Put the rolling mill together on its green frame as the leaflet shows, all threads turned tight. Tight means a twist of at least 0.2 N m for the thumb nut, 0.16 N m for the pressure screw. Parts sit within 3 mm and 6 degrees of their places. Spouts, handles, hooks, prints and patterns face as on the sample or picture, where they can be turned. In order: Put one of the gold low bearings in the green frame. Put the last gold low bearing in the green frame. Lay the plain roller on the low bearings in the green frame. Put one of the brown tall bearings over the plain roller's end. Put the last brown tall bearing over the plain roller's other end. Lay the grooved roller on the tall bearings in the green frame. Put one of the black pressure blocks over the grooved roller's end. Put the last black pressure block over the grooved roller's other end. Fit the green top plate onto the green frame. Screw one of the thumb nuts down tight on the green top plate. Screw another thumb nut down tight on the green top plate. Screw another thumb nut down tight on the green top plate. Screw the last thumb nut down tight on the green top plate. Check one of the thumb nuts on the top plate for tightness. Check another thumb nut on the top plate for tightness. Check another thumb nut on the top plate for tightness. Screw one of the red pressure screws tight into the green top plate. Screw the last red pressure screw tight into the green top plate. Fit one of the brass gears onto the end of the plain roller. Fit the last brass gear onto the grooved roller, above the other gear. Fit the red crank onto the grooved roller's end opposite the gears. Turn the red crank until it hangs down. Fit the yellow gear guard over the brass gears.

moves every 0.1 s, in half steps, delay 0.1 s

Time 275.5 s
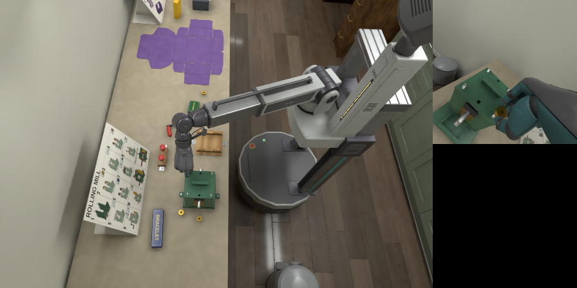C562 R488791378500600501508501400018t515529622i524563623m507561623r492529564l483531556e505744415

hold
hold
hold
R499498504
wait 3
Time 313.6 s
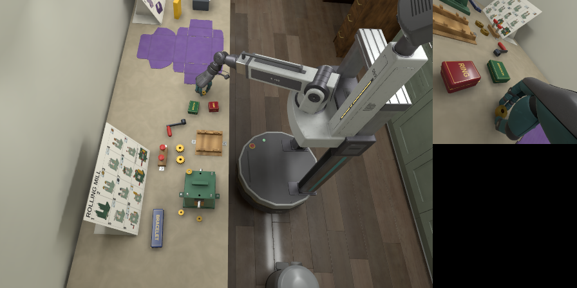C562 R505837517500600501415501447022t515529622i524567623m506565623r491531578l482532570e547781522

Ri500496500m500501500
Rt500499500i500496500
Rt500503500i499500500m500498500
Rt501509498i499499500m500496499r501499497l501500499
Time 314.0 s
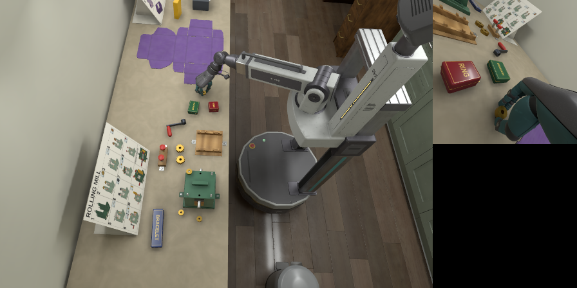C562 R505837517500600501415501447022t515527622i524563623m507566623r491531578l482532570e547781522

R499498498t501508498r501499496l502499496
R499492498i500498499r500499496
R498484501t500507498i500496499m499496498r500499496l502499496
R498478501t500508498m499495498r500499496l501499496
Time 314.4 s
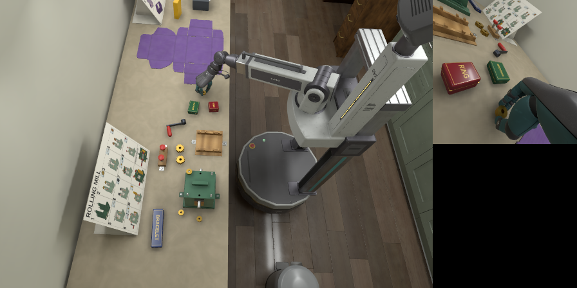C562 R505835517500600501415501447019t515530622i523564623m507564623r492530575l483531566e548781522

R498476501r500499496l501499496
R498484501t500510497i499495499m500494498r500499496l501500496
Rr500499496l501500497
Rr500499496l501500497
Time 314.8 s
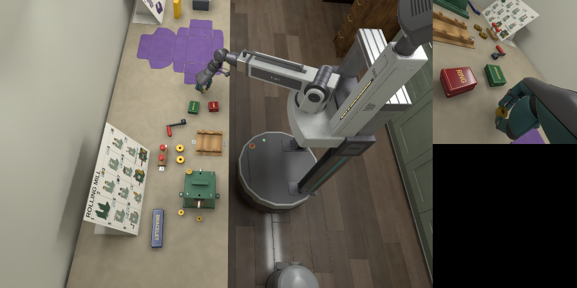C562 R505831517500600501415501447018t515530622i523563623m506564623r492529570l483530561e548777522

Rt501511497r500499496
R499498498r500500496l500500498
R499486492498496501500r500500496l500501499
R499470479498492501500i500495499m500493498l500501499
R500454456500486500500t501511496r500500497
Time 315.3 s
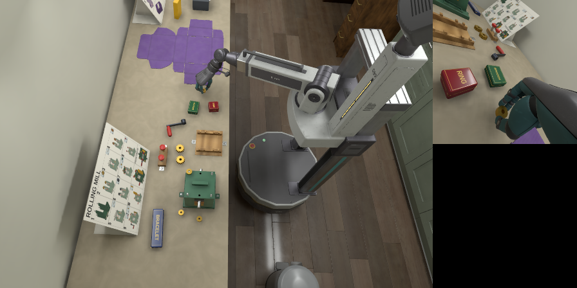C562 R505830516500600501415500447018t515530622i523563623m506564623r492528566l483530557e548776522

R498442431500480500500t501512496i499494499
R495444413500476500500r500501498
R489450403500474500500t501513496m500492497
R485456397499474498500
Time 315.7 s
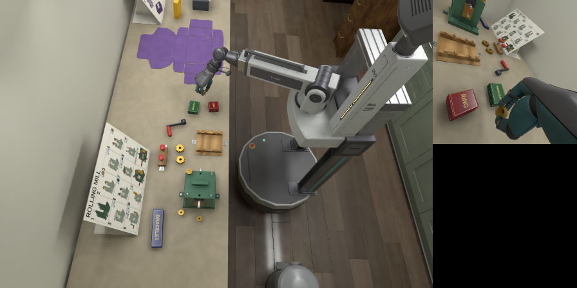C562 R505819503500600501423500436018t515531622i524563623m506564623r492528564l483531556e546767513

R487460395497476499500
R491464396498476501500
R495468394498476501500
R500470392498476501500
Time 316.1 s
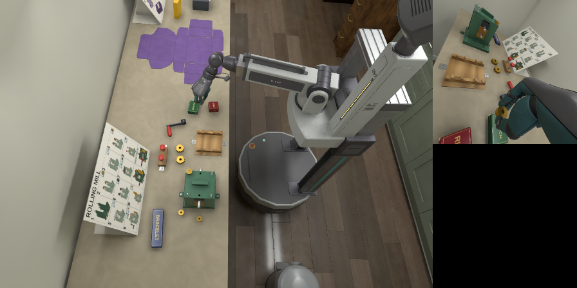C562 R502810481500600501436501423018t515530622i524562623m507564623r492529564l483531556e541760498

R504470391497476499500
R509472392497476499500
R513474393498476501500
R518474393498478501500
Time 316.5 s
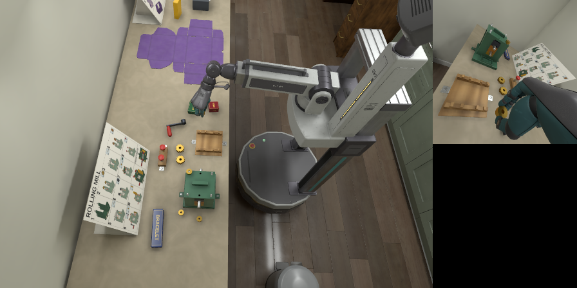C562 R503804458500600501451501413018t515530622i524562623m507564623r492529564l483531556e538755481

R522474394497478499500
R526474394497476499500
R526474394498476501500
R520476394498476501500
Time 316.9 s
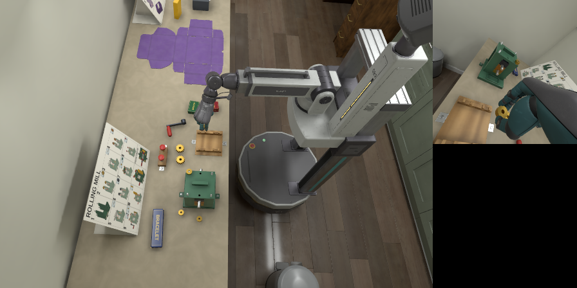C562 R508798435500600501466501406018t515530622i524562623m507564623r492529564l483531556e538751464

R514476394497476499500
R509476392497476499500
R506478391497476499500
R506480391498476501500
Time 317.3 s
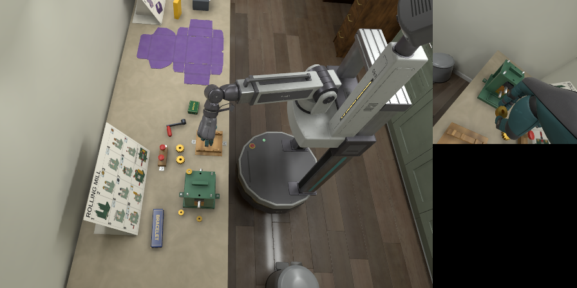C562 R511793412499600501483501401018t515530622i524562623m507564623r492529564l483531556e536746446

R507482393498476501500
R506490395497476499500
R504498402497478499500
R501504426498482501500
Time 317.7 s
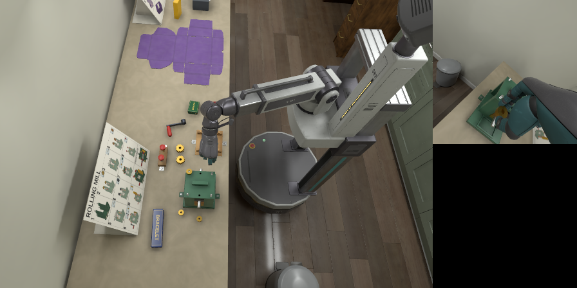C562 R513790389499600501501501400018t515530622i524562623m507564623r492529564l483531556e532743426

R501508453498488501500
R499506479
hold
hold
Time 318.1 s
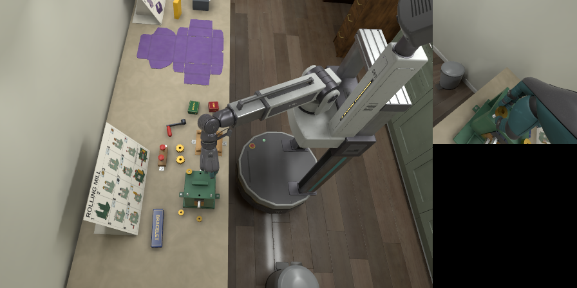C562 R513791377499600501510501401018t515530622i524562623m507564623r492529564l483531556e529744415

hold
hold
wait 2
R497500505
hold
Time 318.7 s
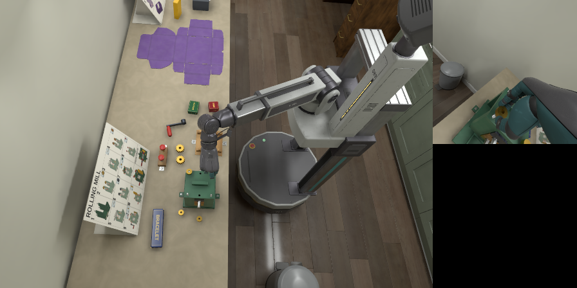C562 R513791377499600500510500401018t515530622i524562623m507564623r492529564l483531556e529744415

hold
hold
R499502503499500498500
R499504503
R499508503497500499500
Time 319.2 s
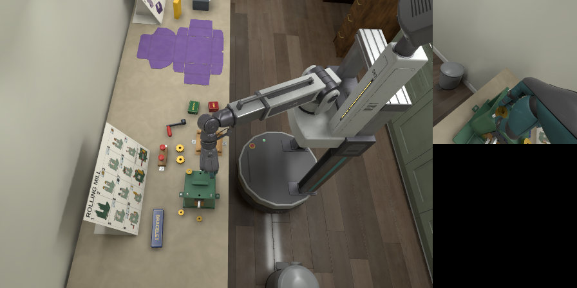C562 R513791377500600500510500401018t515530622i524562623m507564623r492529564l483531556e529744416

R499512503497500499500
R499514503
R499512503
R499510503
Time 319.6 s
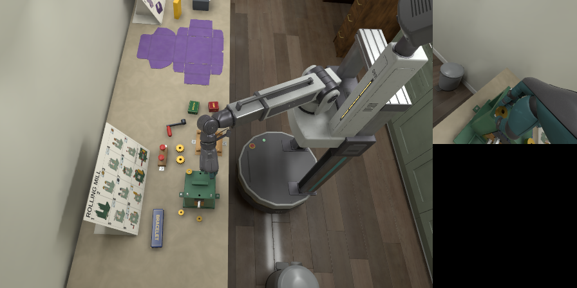C562 R513794377501600499510499401018t515530622i524562623m507564623r492529564l483531556e529747416

R499506503
hold
R499500503
hold
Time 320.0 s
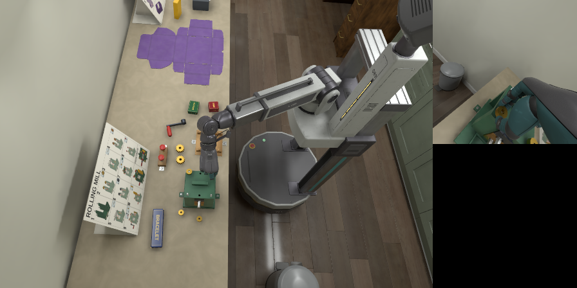C562 R513795377501600499510499401018t515530622i524562623m507564623r492529564l483531556e529748416

hold
hold
R499500503503500501500
R497502503504508501500
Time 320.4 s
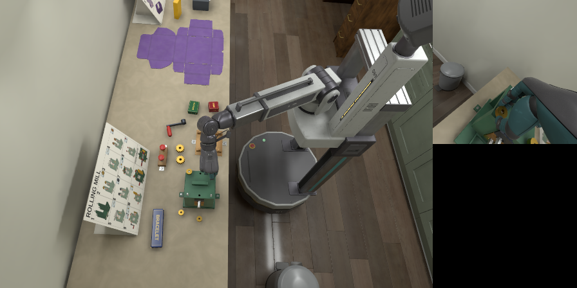C562 R514796377500600499510499401018t515531622i524562623m507564623r492529564l483531556e529748416

R497504503504546501500
R497504503502586499500
R497502505500608500500
R497502505500614500500
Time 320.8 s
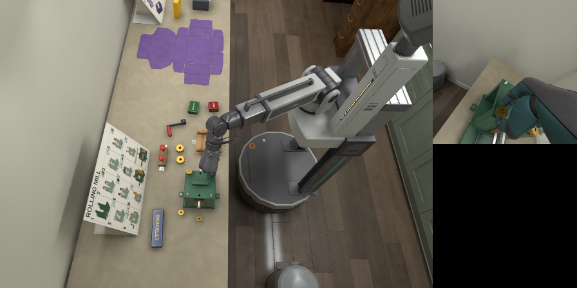C562 R513796377501600501469502405018t515531622i524563623m507564623r492529564l483531556e537748416

R499504504500614500500
R499504503500614500500t502512496m499491496
R499504503503614501500
R499504504503614501500
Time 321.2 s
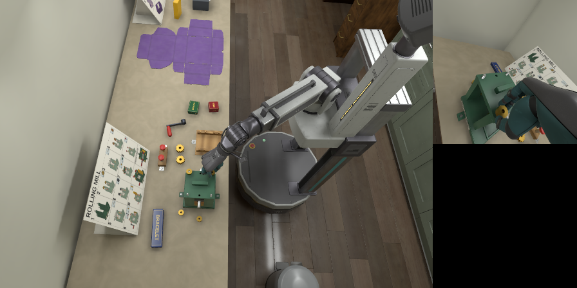C562 R513796377502600500409502458017t515531622i524563623m507564623r492529564l483531556e554748409

R497504505503614501500
R497504505502614499500
R499504503502614499500
R499504503502614499500t500510497i499496499m500495498
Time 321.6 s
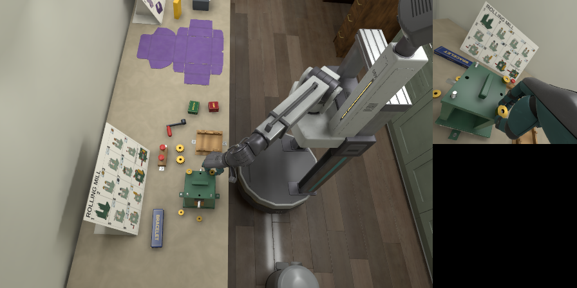C562 R513796377501600499408502539018t517530622i524563623m506563622r492529564l483531556e558748391

R499504504502614499500t500503499i500499500m500498500r500500499
R499504503502600499500t500501500i500501500m500501500r500500501
R499502503501524497500t500500499r499500500
R497502503501440497500t500499500i500501500m500501500r500500499
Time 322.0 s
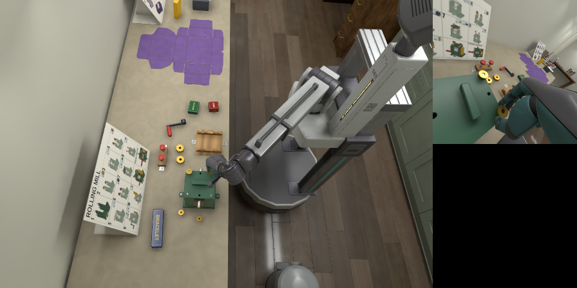C562 R513796377499600498456501590020t516529622i524564623m506565623r493529565l483531557e547748374

R499500504502396499500i500501500m500501500r500500499
R499498503501386502500t500498500i500503500m500503500
R499498503498384501500t499496500i500506500m500504500r500500503l500500503
R499500503498384501500t499497500r499501507l500500505
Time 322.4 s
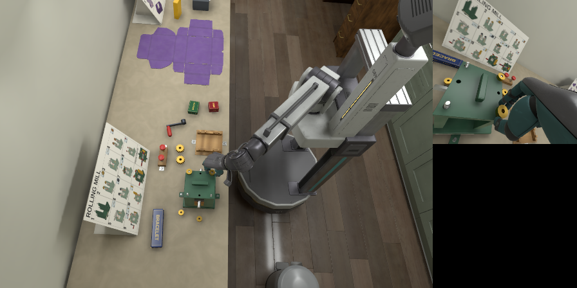C562 R513796377502600500407502537025t516527622i524566623m506567623r493529565l483531557e556748386

R499500503498386501500t499499500m500502500r499501505l499501510
R499498503498386501500r499500503l500500506
R497496503496386501500m500501500r500501503
R496496501496386501500t499502500i500497500m500499500r500502507l500501506
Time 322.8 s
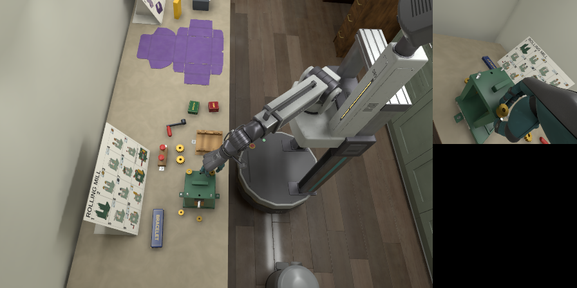C562 R514797377502600502410503456030t516525622i524570623m507569623r492530572l482531565e557748405

R494498502496386501500t499505500i500494500m500496500
R494498502496384501500t500505500i500494500
R496498501497384499500t500505500i500494499m500496500l500501502
R497498503497400499500t500504500i500498500m500501500
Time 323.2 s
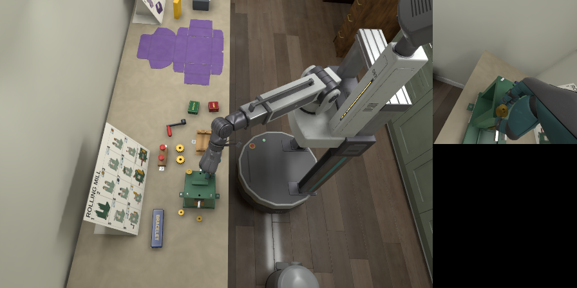C562 R513796377500600502472502404022t515529622i524565623m506566623r492532578l482532570e542748416

R497498503497478499500t500504498i499497499m500499499r500499499l501500500
R497500503499562498500t500509497i499494499m500496499r500499496l501499497
R501500502499604498500t501511496i499492498m500495498l502499496
R499500503499614498500t502511496i499492498m499495498r500499496l502499496
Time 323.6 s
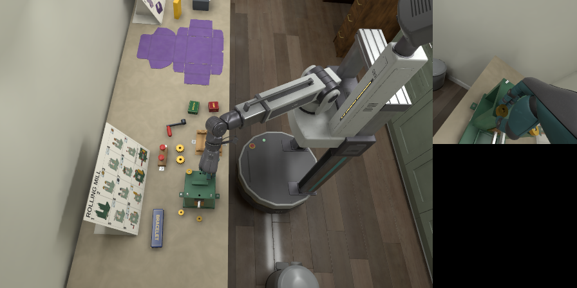C562 R513796378501600502470502404019t514531621i524564623m507566622r492531576l482532569e537748417

R499500503500614500500t503511496m499494498r500499496l502499496
R497500503501614502500r500499496l501499496
R496500501501614502500t502510497i498492498r500499496l501499496
R496500501500614500500r500499496l501500496
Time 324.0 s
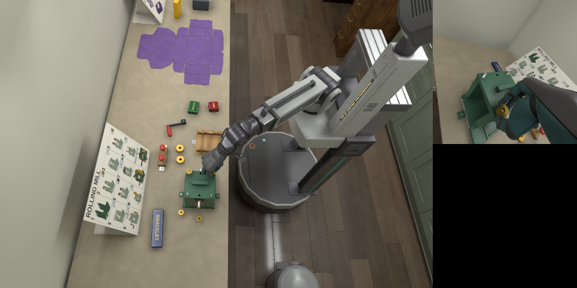C562 R514797377502600501410502457018t515532621i525564623m506565622r492530572l484530563e554749410

R496500501500614500500r500499496
R497500503502616499500r500499496l500500498
R497500503502616499500r500499496l500500498
R497500503502614499500t501509497i499494499m500497499
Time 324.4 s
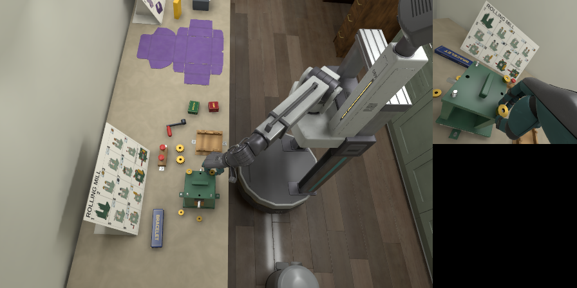C562 R514796377502600499408502539018t516531621i524563623m506564622r492529568l484530559e558748391

R497500503502614499500t500503499i500498500m500499500r500501500l500500501
R497500503502598499500t500501500i500501500m500501500r500501502
R497500503501522497500t500501500
R497502503501438497500t501500500i500502500m500502500
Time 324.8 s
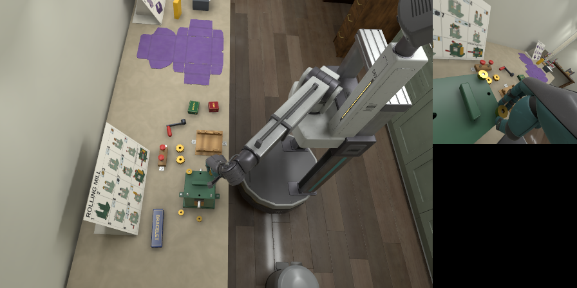C562 R513796377499600499456501590020t514529622i524564623m506565622r492529568l483530559e547748374

R499500504500394500500i500502500m500502500
R501500502500384500500t500498499i500504500m500504500
R499500503498384501500t499499499m500502500
R498500501498384501500r500500502l500500502
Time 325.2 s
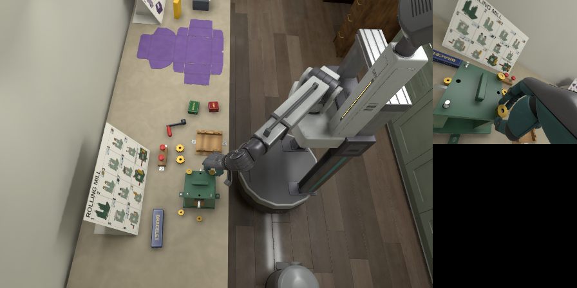C562 R514796377502600500407501537025t516527622i524567623m506568622r492529569l483530559e556748386

R498500501498384501500t499499500i500502500m500501500r499500503l500501505
R498498501496384501500
R497496503496386501500r499501503l499502508
R495496504496386501500t500499500i499501500r500501503
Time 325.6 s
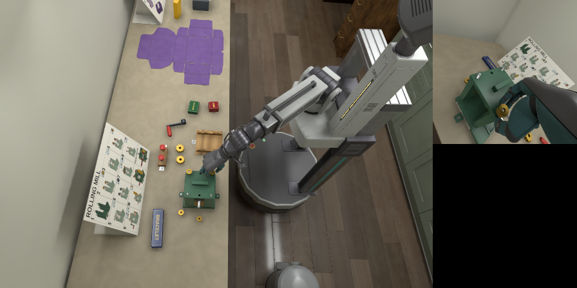C562 R514797377502600502410503456028t515526621i524569623m506569622r492529572l483531564e557749405

R494498502496384499500m501501500r500501503
R496498501496384499500t500501501i500499500m501500501r500501503l500501504
R496496501496384499500t500504501i500496500m500497501
R496496501496392499500
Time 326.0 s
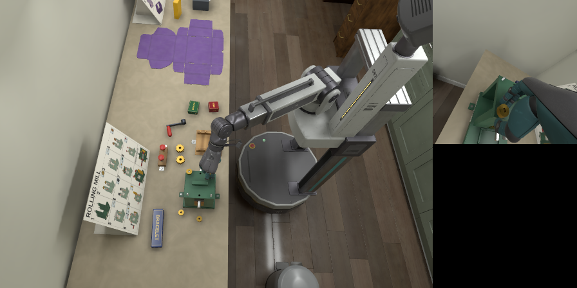C562 R514797378500600503472503404028t515526622i524569623m507569623r492531577l482532570e542749416

R494496502496430499500t500505500i500496500m500495500
Rt500505500i500496500m500495500
Rt500501499i500498500m500499499
Rt500506498m500497499r500500498l501500499
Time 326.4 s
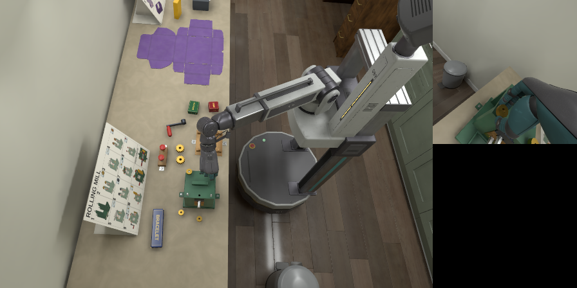C562 R513796377500600501513502401020t515530623i524566623m506565624r491531578l482532570e528748415

R498500501500508500500t501511496i499496499m500495498r500499496l501499497
R498500501500546500500t501514495i499494498m500493497l502499496
R498500501500588500500r500499496l502499496
R499498503500610500500i499493499m499493498r500499496l502500496
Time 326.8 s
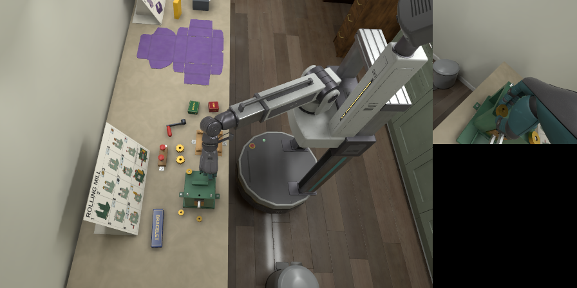C562 R513797377500600502491502400018t515531622i524565623m507564623r492530575l483531567e532748416

R499498503500614500500t502513496i499493499r500499496l501499496
R498498501498614501500r500499496l501499496
R498500501499614503500r500499496l501499496
R498500501501614502500r500499496
